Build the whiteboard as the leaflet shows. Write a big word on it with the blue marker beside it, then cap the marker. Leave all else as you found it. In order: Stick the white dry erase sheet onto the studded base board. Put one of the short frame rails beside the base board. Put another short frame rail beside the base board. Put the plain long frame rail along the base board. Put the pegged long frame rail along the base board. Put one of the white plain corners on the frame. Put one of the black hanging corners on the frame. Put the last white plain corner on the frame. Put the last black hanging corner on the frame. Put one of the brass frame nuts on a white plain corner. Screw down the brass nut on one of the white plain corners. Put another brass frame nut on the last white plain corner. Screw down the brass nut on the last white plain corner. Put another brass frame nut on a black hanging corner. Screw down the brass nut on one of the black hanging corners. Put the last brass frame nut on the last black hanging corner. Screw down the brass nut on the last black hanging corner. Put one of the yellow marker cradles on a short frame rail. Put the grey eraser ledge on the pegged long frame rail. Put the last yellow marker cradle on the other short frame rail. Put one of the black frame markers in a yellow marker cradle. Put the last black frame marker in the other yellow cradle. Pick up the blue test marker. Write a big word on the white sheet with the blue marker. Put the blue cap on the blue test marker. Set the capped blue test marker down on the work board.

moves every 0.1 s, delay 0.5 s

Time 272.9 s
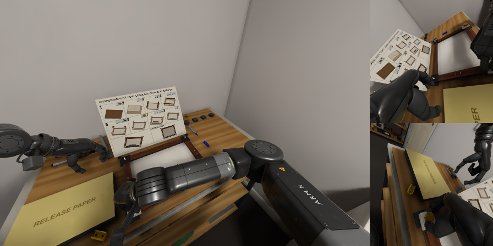C536 R453618290500600500406500535018t515531624i524565625m505564625r490543556l478542551e553572304 L410598319500600500439500421051t515487624i524420626m506420626r490460566l479461560e361554232 E500530

R501498498500542500500e464507494
R500498498500543500500
R500498498500540500500i498488496
R501498498500528500500
R501498498500514499500
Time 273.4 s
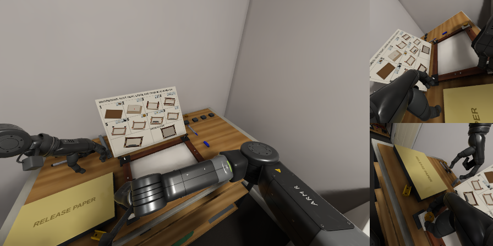C536 R453618290500600500417500555018t515531624i524565625m505564625r490543556l478542551e549574304 L410598319500600500439500421051t515487624i524420626m506420626r490460566l479461560e361554232 E500530

R501498498500505499500
hold
hold
Rt501511497i499494498m500494498
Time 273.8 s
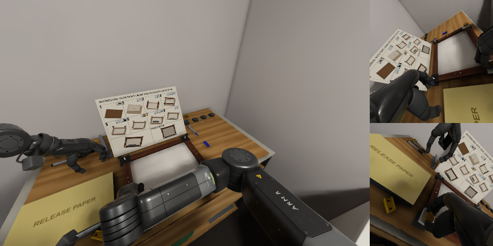C536 R453618290500600500462500592019t515531624i524565625m505564625r490543556l478542551e535578300 L410597319500600500439500421051t515487624i524420626m506420626r490460566l479461560e361554232 E500530

Rt499500500i500499500m500499500
Rt500499500i500501500m500501500
Rt500498500i500501500m500501500
R501499499t500498500i500502500m500502500
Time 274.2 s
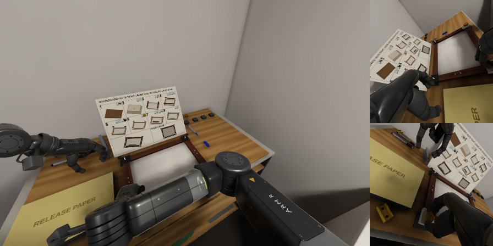C536 R453618290500600500473500596019t515531624i523565625m505564625r490543556l478542551e531579299 L411597319500600500439500421051t515487624i524420626m506420626r490460566l479461560e361554232 E500530

Rt500497500i500502500m500502500
Rt500497500i500503500m500503499
Ri500502500
Rt500498500i500500499r500499502l500499501
Ri500499500r501497503l501498505
R501499500500488500500t500498500m501501500r500498506l500499504e509493505
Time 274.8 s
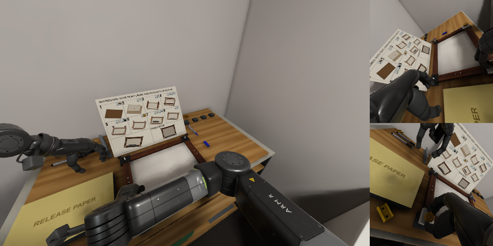C536 R453618290500600500473500596025t515528624i524569626m505567626r490543556l478542551e531579299 L410597319500600500439500421051t515487624i524420626m506420626r490460566l479461560e361554232 E500530

R501499500500466500500r500499504l501498504
R503499501500450500500r500500503l500499504
R503499500500443501500r500500502l501499504e547486511
R502499500500444501500r500500502
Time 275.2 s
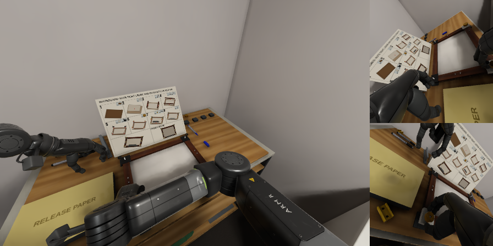C536 R453618290500600500473500596029t515525624i524570625m505569625r490542557l478541551e531579299 L410597319500600500439500421051t515487624i524420626m506420626r490460566l479461560e361554232 E500530

R502499500500445501500r500500502e529474506
R501499500499449501500r500500502e517462506
R501499501499455501500r500500502e505466504
R500498502499461501500
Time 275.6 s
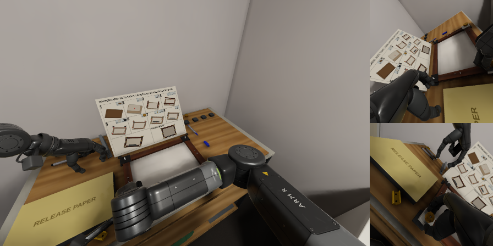C536 R453618290501600500430501572031t514524624i524570626m506570625r490540562l478539557e541575302 L411597319500600500439500421051t515487624i524420626m506420626r490460566l479461560e361554232 E500530

R500498501499461501500
R500499500499459501500
R501499500500457501500r500500501
R500499500500452500500l500500501
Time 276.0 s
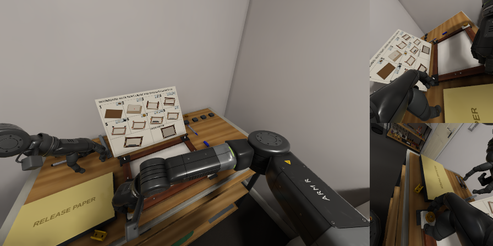C536 R453618290501600500400501504031t514524624i524570626m506570625r490540564l479539559e553564305 L410597319500600500439500421051t515487624i524420626m506420626r490460566l479461560e361554232 E500530

R500499500500447500500
R500499499500444500500e447500489
R500499499500444500500
R500498499501459500500
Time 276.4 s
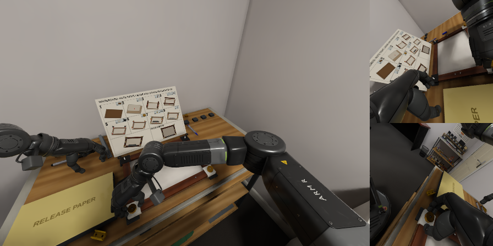C536 R453618290500600500418500442031t514524624i524570626m506570625r490540565l479539559e548567305 L410597319500600500439500421051t515487624i524420626m506420626r490460566l479461560e361554232 E500530

R501498499501481500500
R502499500
Rt501501500i500498500m500499500
Rt501504500i500494500m500495500
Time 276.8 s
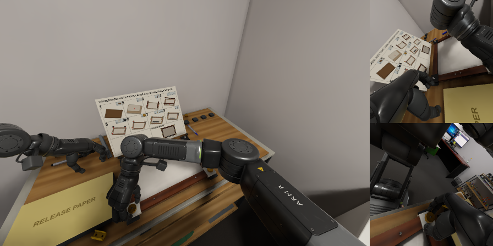C536 R453618291500600499482499402031t514524624i524570626m506570625r490540566l479539560e529568301 L410597319500600500439500421051t515487624i524420626m506420626r490460566l479461560e361554232 E500530

hold
R501499499500499500500t500504500i500495500m500495500
Rt500504500i500499500m500496500
R501499500500500500500t500502499i500497499m500499499
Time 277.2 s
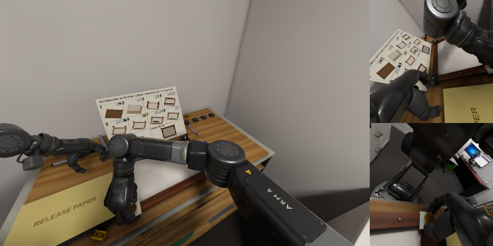C536 R453618291500600500498500400031t515524624i524569626m506570625r490540566l479539560e524568299 L411597319500600500439500421051t515487624i524420626m506420626r490460566l479461560e361554232 E500530

Rt501518495i499489497m499492497r500500498l500500498
Rt503531487i497482493m499485493r500500497l501500497
R501499499500501500500t504535484i497480492m499482491
R501499499500515500500t503533485m500482492r500500497l501501497e513499505
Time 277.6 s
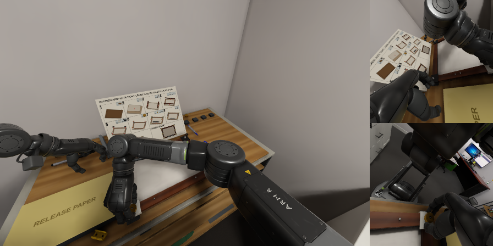C536 R453618291500600500499500400022t515528624i524565626m506565626r490540566l479539560e524568299 L411597319500600500439500421051t515487624i524420626m506420626r490460566l479461560e361554232 E500530

R501499499501536500500t503531487m500483493r500500497
R502499499501549500500t503529488i496483494m499484494l501500498
R502499500500553501500t503526489i496485495m498486494r500500497l500500498e549500511
R502499500500552501500t504522492i497488496m499488495l500500498
R501499500500549501500t503518494i498489497m500490496r500501497l500500498e536480507
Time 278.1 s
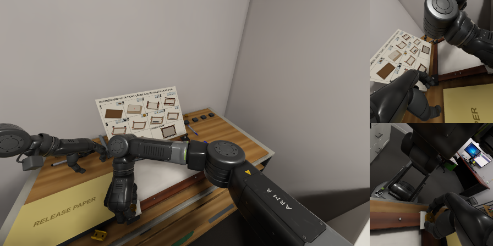C536 R453618291500600500496500400017t516531623i524563625m506564624r490540563l479539557e524568299 L410597319500600500439500421051t515487624i524420626m506420626r490460566l479461560e361554232 E500530

R501499500500546501500t503515496i499490497m500491497l500501498
R501499500500542501500t503514496i499491497m500492497r500501498e516468503
R502499500500539500500t503513496i498492497e509479501
R502499500500530500500i498493498r500501499l500501499e505497500
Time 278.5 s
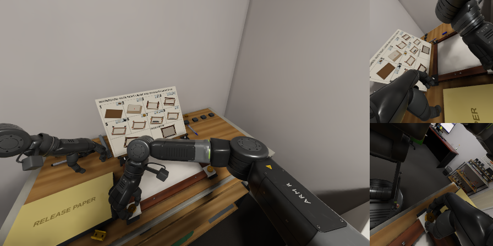C536 R453618290501600501428501431018t514531624i524563625m506565625r490540560l479540554e545567305 L410597319500600500439500421051t515487624i524420626m506420626r490460566l479461560e361554232 E500530

R502499501500518501500t506515496i498493498m499488496e504509500
R501499502501509501500t508519494i498492497m498485494r499501499
R501499503501504500500t510520494i498492497r499501499
Rt510519494
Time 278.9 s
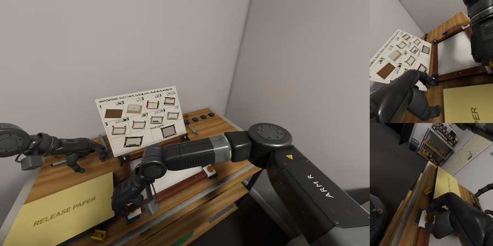C536 R453618290501600500401501484018t512530624i524561625m507566625r490541557l479541552e553557306 L410597319500600500439500421051t515487624i524420626m506420626r490460566l479461560e361554232 E500530

Rt511519494r500501499
hold
R502499501500503499500e499505499
R502499501500517499500t511520493i498491497e498518498
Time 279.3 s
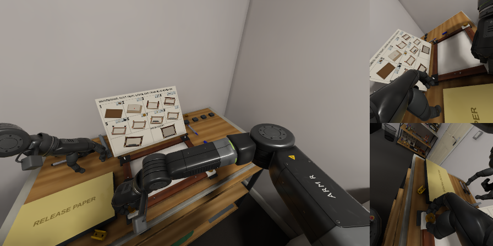C536 R453617289499600500400499501018t510531623i524560625m506567626r490542556l478541551e554559306 L410597319500600500439500421051t515487624i524420626m506420626r490460566l479461560e361554232 E500530

R502499501500533499500
R502499501501542500500t512520493
R502499502502544500500t508517494m500483493e477516497
R502499504501544500500t503514496m499482493e472527494
R504499505501541499500t496505499e470524492
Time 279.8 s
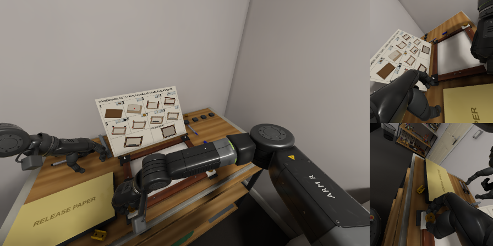C536 R453618290500600499400500504018t511531623i524561625m506566625r490543556l478542551e554562306 L410597319500600500439500421051t515487624i524420626m506420626r490460566l479461560e361554232 E500530

R506499505501529499500t494505498i499498499m499487496e476512494
R507499504501515498500t494502499i499499499m500489496
R508500504501507498500t494500500i500501500m500491497
Rt494497501i500502501m499491497
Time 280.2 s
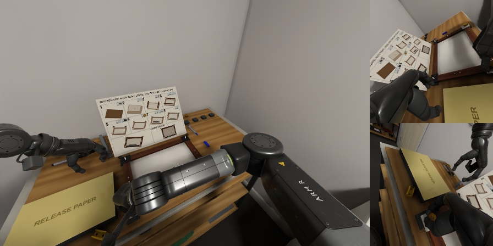C536 R453618289500600499414500550006t523541621i524556624m506568626r490543556l478542551e549567305 L411597320500600500439500421051t515487624i524420626m506420626r490460566l479461560e361554233 E500530

Rt494496501m498491497
Ri500501501m498492497
Rt494496501i500501500
R508501504500511498500t494496501
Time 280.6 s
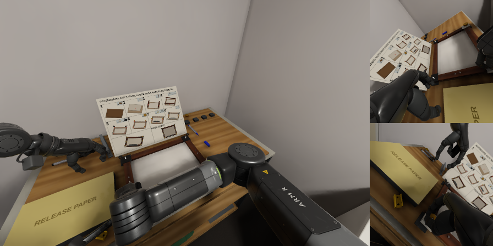C536 R452617289499600499441500580005t522541621i523555623m508568626r490543556l478542551e541574303 L411597319500600500439500421051t515487624i524420626m506420626r490460566l479461560e362554233 E500530

R507501503500530498500t494497501
R506501502500534498500t493501500i499498500m499490497
R506501502501523498500t494506498i499496499m499488496
R508501503501510498500t497509497m499486495
R508501503500504498500m499485495
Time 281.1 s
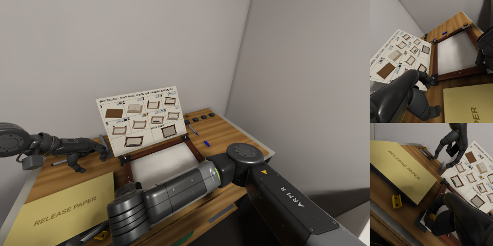C536 R452617289499600500443499582009t523539621i523558624m507569626r490543556l478542551e539574303 L411597319500600500439500421051t515487624i524420626m506420626r490460566l479461560e362554232 E500530

Rt497507498i499498500m499486496
Rt497506498i499499500m499487496
Rt497504499m499488496
Rt497502499i499500499m500492497
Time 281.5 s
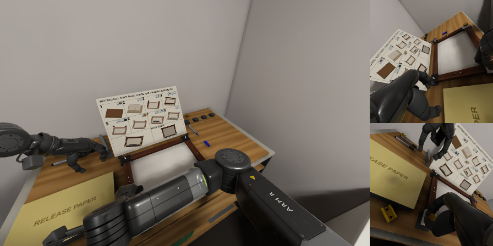C536 R452617289499600500475500597009t519537622i524555624m506569626r490543556l478542551e531577300 L411597319500600500439500421051t515487624i524420626m506420626r490460566l479461560e362554233 E500530

Rt499501500i499500500m500497499
Rt500500499i500501500m500501500
Rt500499500i500501500
Rt500498500i500502500m500501500
Rt499497500i500503500m500502499
R507501503t498493501i500508501m500504499r500499501l500499501
Rt497489501i500515501m499504498r500497503l500499504
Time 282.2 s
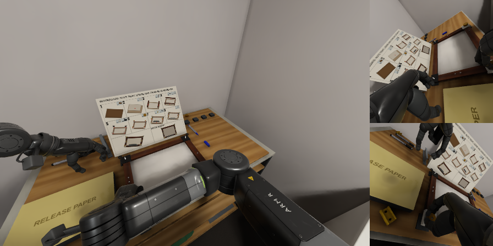C536 R452617289499600500476500597010t520537623i524555624m507569627r490543556l478542551e531577299 L411597319500600500439500421051t515487624i524420626m506420626r490460566l479461560e362554233 E500530

Rt496491501i500517501m499502499r500498506l500499503
Rt497494501i499517501m500499499l501499506
R502499501t498497501i498506501m500496500r500500503l501499504
R500493499t499498501i499498501r500500502l501499504e496490501
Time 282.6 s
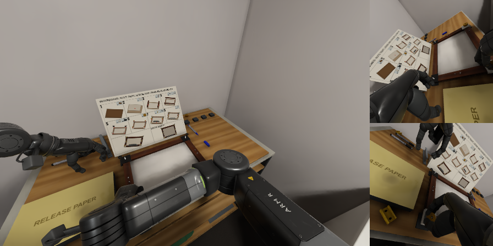C536 R452617289499600500476500597015t520534622i525557624m507572627r490543556l478542551e530577300 L411597319500600500439500421051t515487624i524420626m506420626r490460566l479461560e361554233 E500530

R499486499r500500502l500500502e496482503
R500476499i500496500r500500502e496470505
R501469499r500500502l500500501e496460506
R502468499r500500502e497459505
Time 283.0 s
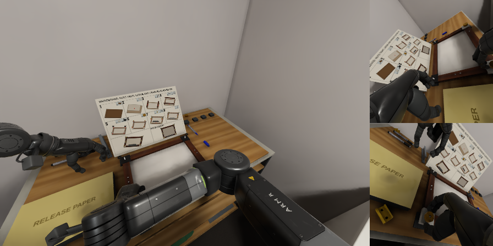C536 R453617290500600500477500597035t516524624i525575625m506574625r490540562l478540556e530577299 L411597319500600500439500421051t515487624i524420626m506420626r490460566l479461560e361554232 E500530

R502475499r500500502e497467502
R501485499e497480500
hold
hold
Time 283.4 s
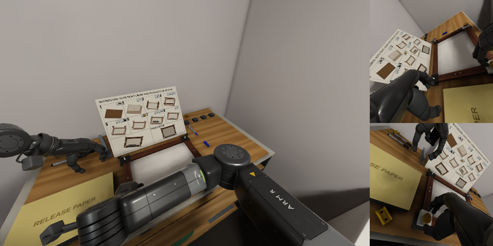C536 R453613290500600500477500597033t516523625i524572626m506571625r490540564l478539559e530571301 L410598319500600500439500421051t515487624i524420626m506420626r490460566l479461560e361554232 E500530

R501499500
hold
hold
R509499500t499497500i500502500m500503500e506492502
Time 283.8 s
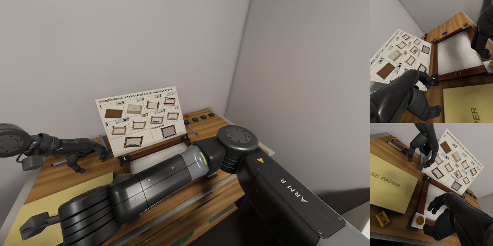C536 R453602290500600500477500597033t516523625i524571626m506571625r490540566l478539559e529557302 L410597319500600500439500421051t515487624i524420626m506420626r490460566l479461560e361554232 E500530

R519499501i500503500e514482504
R533498503m500503500e527472506
R544497504t500498500e539477507
R553497504e547489506
R555498504e551498504
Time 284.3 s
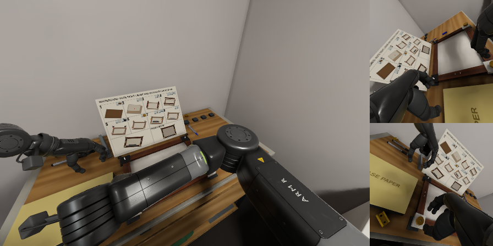C536 R454602290500600500477500597034t515522625i524571626m506571625r490540566l478539560e530556303 L410597319500600500439500421051t515487624i524420626m506420626r490460566l479461560e361554232 E500530

R556498505e556499501
R556497506e559498496
R555497509e562498491
R553498513500499500500e565498484
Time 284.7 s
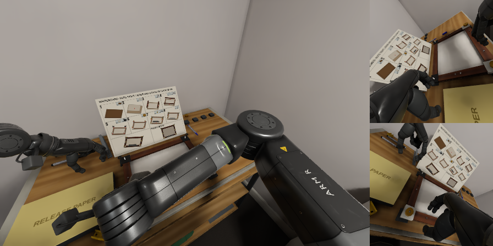C536 R470602291500600500477500597040t515519625i524574626m506574625r490540566l478539560e546547305 L411597319500600500439500421051t515487624i524420626m506420626r490460566l479461560e361554232 E500530

R552498519e568500477
R550497523e566508471
R551498524e564511465
R552498523
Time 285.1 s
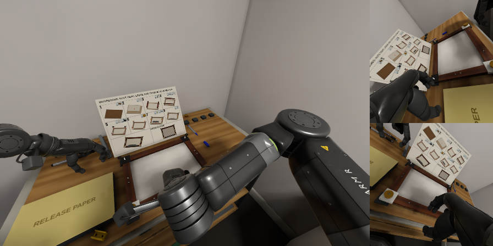C536 R493601294500600500477500597040t515519625i524574626m506574625r490540566l478539560e571547304 L410597319500600500439500421051t515487624i524420626m506420626r490460566l479461560e361554232 E500530

R553498519
R554497515
R556498509
R556498504
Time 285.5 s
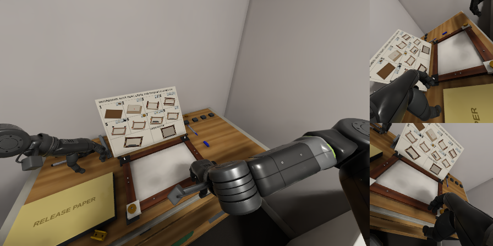C536 R511601302500600500476500597040t515519625i524574626m506574625r490540566l478539560e592548296 L410597319500600500439500421051t515487624i524420626m506420626r490460566l479461560e360554232 E500530

R556498498
R555498493500499500500
R554498488
R554498485
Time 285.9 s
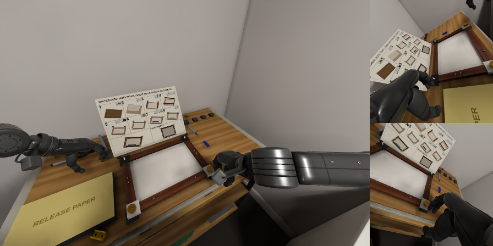C536 R533600309500600500476500597040t515519625i524574626m506574625r490540566l478539560e616551277 L410597319500600500439500421051t515487624i524420626m506420626r490460566l479461560e360554232 E500530

R553498484
R553498486
R553498491e499506446
R555498497
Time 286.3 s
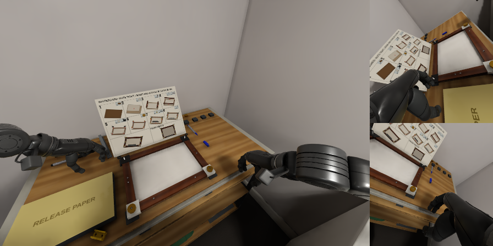C536 R559599307499600500475500597040t515519625i524574626m506574625r490540566l478539560e633554242 L410597319500600500439500421051t515487624i524420626m506420626r490460566l479461560e360554232 E500530

R555498502
R555499505
R556498506500499499500
R555498506e498503493
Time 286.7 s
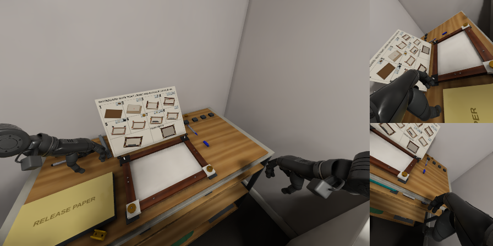C536 R581598302499600500475500597040t515519625i524574626m506574625r490540566l478539560e635555216 L410597319500600500439500421051t515487624i524420626m506420626r490460566l479461560e360554232 E500530

R553498505e499503497
R550498504e500503500
R537498503
R524499503
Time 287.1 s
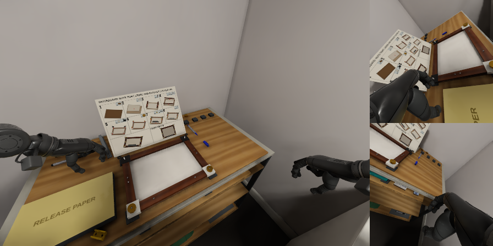C536 R604598303499600500475500597040t515519625i524574626m506574625r490540566l478539560e633556206 L410597319500600500439500421051t515487624i524420626m506420626r490460566l479461560e360554232 E500530

R511500502
hold
hold
hold
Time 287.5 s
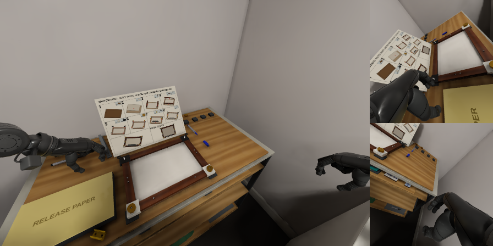C536 R623597305499600500474500597040t515519625i524574626m506574625r490540566l478539560e633557205 L410597319500600500439500421051t515487624i524420626m506420626r490460566l479461560e360554232 E500530

hold
hold
R499500502
hold
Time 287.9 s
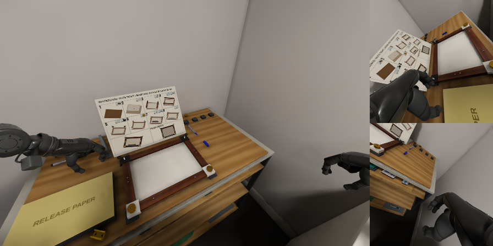C536 R627597305500600500474500597040t515519625i524574626m506574625r490540566l478539560e633557206 L410597319500600500439500421051t515487624i524420626m506420626r490460566l479461560e360554232 E500530

R499500501
hold
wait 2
B500499504
B500498512
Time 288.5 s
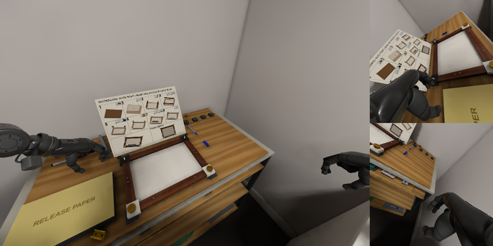C536 R627597306500600500474500597040t515519625i524574626m506574625r490540566l478539560e633557206 L410597319500600500439500421051t515487624i524420626m506420626r490460566l479461560e360554232 E500530

B500496522
B500495531
B500494539
B500492548
B500490555
B500490561
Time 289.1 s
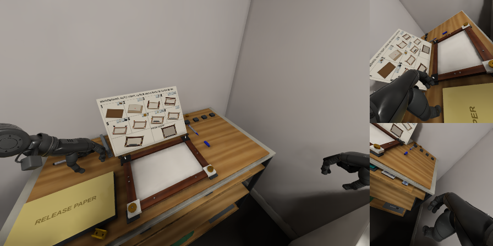C536 R627597305500600500474500597040t515519625i524574626m506574625r490540566l478539560e633557208 L410597319500600500439500421051t515487624i524420626m506420626r490460566l479461560e360554231 E500530

B500489566
B500488572
B500487576
B500487579
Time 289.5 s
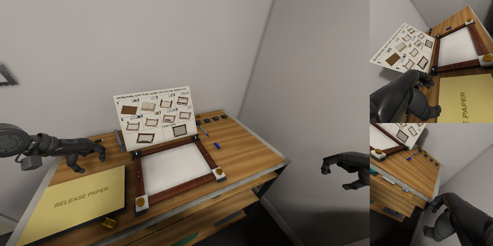C536 R627597305500600500474500597040t515519625i524574626m506574625r490540566l478539560e633557206 L410597319500600500439500421051t515487624i524420626m506420626r490460566l479461560e360554232 E500530

B500487579
B500486580
B500486581
B500487578
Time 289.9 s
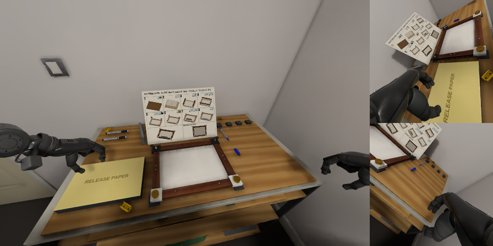C536 R627597305500600500474500597040t515519625i524574626m506574625r490540566l478539560e633557206 L410597319500600500439500421051t515487624i524420626m506420626r490460566l479461560e360554232 E500530

B501487575
B501488571
B500489566
B500490562
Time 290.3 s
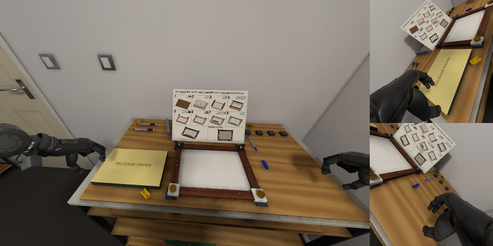C536 R627597306500600500474500597040t515519625i524574626m506574625r490540566l478539560e634557210 L410597319500600500439500421051t515487624i524420626m506420626r490460566l479461560e360554228 E500530

B500491554
B500492546
B500493539
B500495530
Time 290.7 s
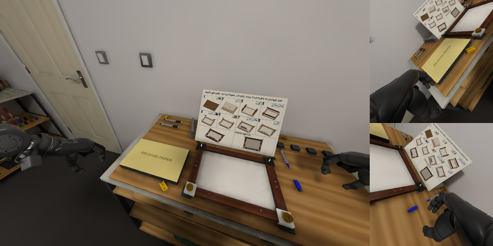C536 R627597306500600500474500597040t515519625i524574626m506574625r490540566l478539560e633557206 L410597319500600500439500421051t515487624i524420626m506420626r490460566l479461560e360554232 E500530

B500497521
B500498511
hold
hold
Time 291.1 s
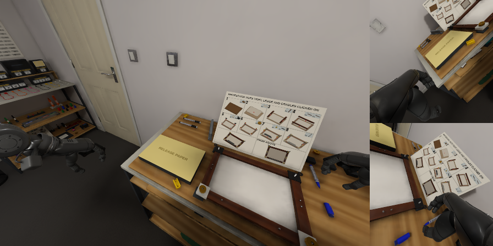C536 R627597305500600500474500597040t515519625i524574626m506574625r490540566l478539560e633557208 L410597319500600500439500421051t515487624i524420626m506420626r490460566l479461560e360554230 E500530

E499500
E484500
E455500
E422500
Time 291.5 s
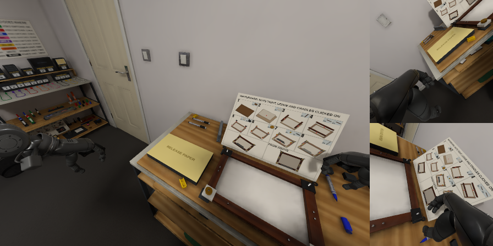C536 R627597305500600500474500597040t515519625i524574626m506574625r490540566l478539560e633557206 L410597319500600500439500421051t515487624i524420626m506420626r490460566l479461560e360554232 E500530

E396500
E387500
E397500
E425500
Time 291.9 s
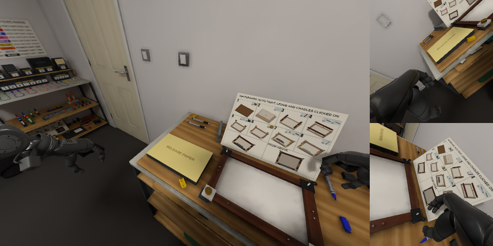C536 R625597307500600500473500596040t515519625i524574626m506574625r490540566l478539560e633557208 L408597318500600500440500420051t515487624i524420626m506420626r490460566l479461560e360554230 E499530

hold
hold
hold
hold
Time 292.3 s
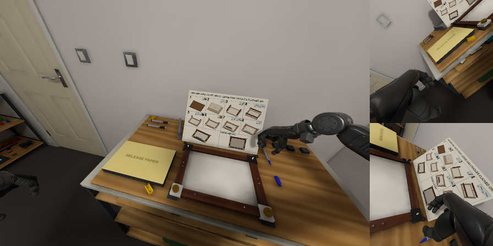C535 R577598354500600500434500575040t515519625i524574626m506574625r490540566l478539560e627557268 L377597271500600500481500402051t515487624i524420626m506420626r490460566l479461560e371555170 E473530

hold
hold
hold
R504501506
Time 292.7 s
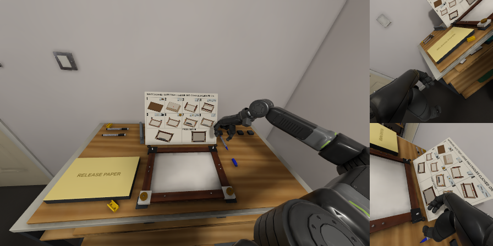C534 R551598368500600500421500561040t515519625i524574626m506574625r490540566l478539560e616558292 L370598247500600500500500400051t515487624i524420626m506420626r490460566l479461560e384555147 E462530

R509502513501500500500
R517505523502499500500
R523507531503499499500
R528509538504499499500
R531510541505499499500
R532510541505499499500
